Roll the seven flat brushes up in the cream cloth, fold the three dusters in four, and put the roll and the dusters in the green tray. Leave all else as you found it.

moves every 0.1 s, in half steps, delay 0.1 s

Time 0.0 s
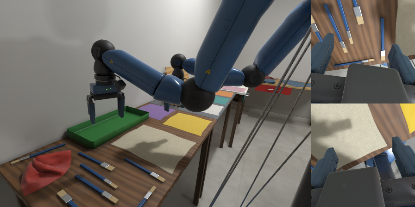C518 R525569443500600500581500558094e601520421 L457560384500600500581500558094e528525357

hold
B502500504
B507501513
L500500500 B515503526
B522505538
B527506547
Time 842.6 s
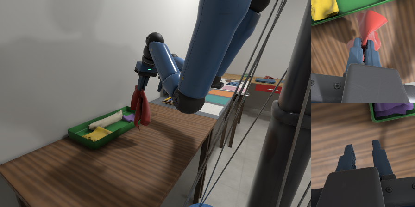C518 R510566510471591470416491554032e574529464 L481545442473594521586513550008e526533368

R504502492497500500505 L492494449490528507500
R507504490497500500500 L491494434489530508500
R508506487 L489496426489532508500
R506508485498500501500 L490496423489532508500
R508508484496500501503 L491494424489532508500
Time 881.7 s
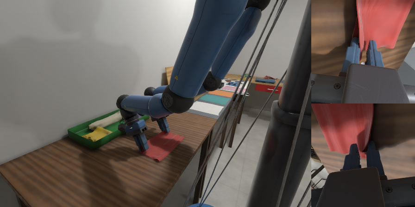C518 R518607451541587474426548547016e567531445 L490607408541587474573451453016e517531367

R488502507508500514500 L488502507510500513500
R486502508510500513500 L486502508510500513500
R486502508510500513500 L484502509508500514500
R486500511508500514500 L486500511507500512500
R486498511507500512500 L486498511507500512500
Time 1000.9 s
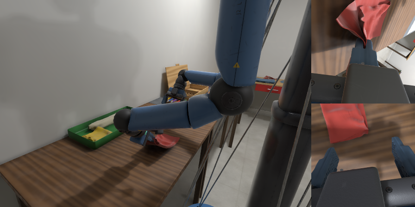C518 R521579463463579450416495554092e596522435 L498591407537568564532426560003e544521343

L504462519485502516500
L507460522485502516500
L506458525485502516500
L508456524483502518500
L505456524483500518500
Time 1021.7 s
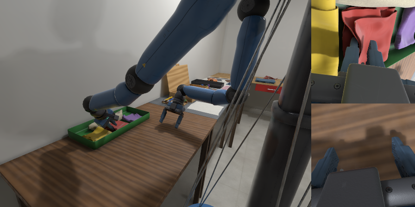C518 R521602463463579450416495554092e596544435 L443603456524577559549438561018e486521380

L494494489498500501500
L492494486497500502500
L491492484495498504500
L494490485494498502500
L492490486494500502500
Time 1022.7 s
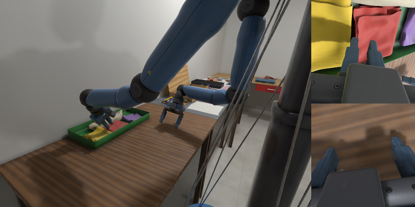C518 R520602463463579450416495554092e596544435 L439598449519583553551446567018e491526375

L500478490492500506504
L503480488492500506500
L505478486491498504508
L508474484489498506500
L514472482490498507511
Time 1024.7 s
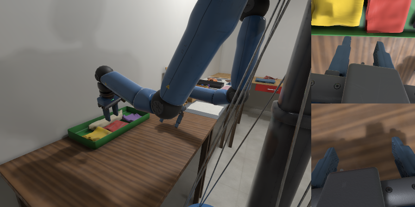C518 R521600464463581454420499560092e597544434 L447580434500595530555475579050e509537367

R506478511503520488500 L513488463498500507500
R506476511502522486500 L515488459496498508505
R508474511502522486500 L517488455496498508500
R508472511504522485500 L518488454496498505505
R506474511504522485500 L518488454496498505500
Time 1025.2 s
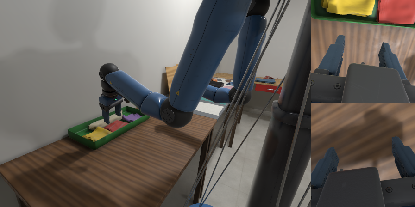C518 R523594467466586462433506574092e599544432 L451577424494596528556480580065e515540361

R504476509503522488500 L518488457496500508505
R503478508503526490500 L517490460496500508500
R502480509502530493500 L517494465496498505503
R499478508504532495500 L516496468496500505500
R499478508505534496500 L517496470496502505503
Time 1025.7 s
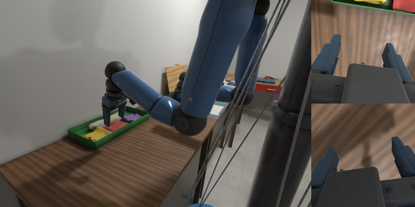C518 R524588470466590474455509589092e601544431 L456574413488596525556486582073e524543354

R499478508505534496500 L518498471496500505500
R500476510504536495500 L520498470496500505503
R500476510504536495500 L520498470496502505500
R497478510505536496500 L520498470496502505503
R497478510505536496500 L520498470496500505500
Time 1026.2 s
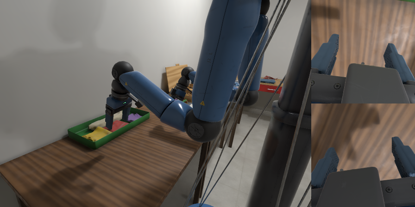C518 R523581473464593491491506599092e605543428 L461574403482596521558493581082e533544348

R497478510504536495500 L520498470496500505503
R499480508504534495500 L520498473496502505500
R499480508505534496500 L518500474496502505503
R499482508503532498500 L516500475498500504500
R499486508502530496500 L514498479498500504503
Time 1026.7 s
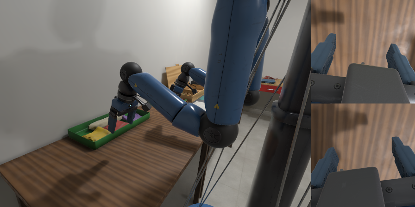C518 R523576475467594505521502598092e606543429 L466573396478596519559497581088e540544343

R500488507502530496500 L512498483496500505500
R499488506503528498500 L510500487496502505503
R499492506503524498500 L507500490
R500496503502518496500 L505500494498500501500
R501498502500510497500
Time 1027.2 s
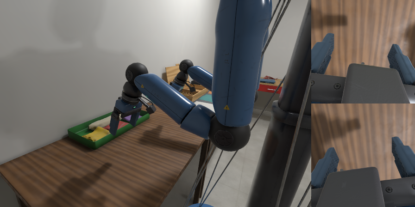C518 R523573476473595516547498588092e605543431 L469573392475595517559502580094e546543339

R500500500502504499500 L500500500
hold
hold
hold
hold
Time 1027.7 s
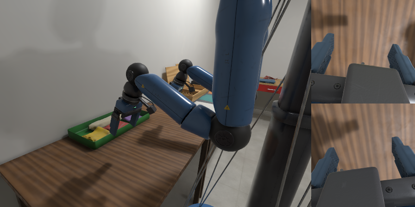C518 R523573477474595517549498587092e605543431 L469573392475595517559502580094e546543339

hold
hold
hold
hold
hold
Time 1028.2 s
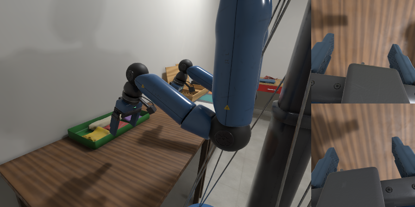C518 R523573476474595517549498587092e605543431 L469573392475595517559502580094e546543339

done
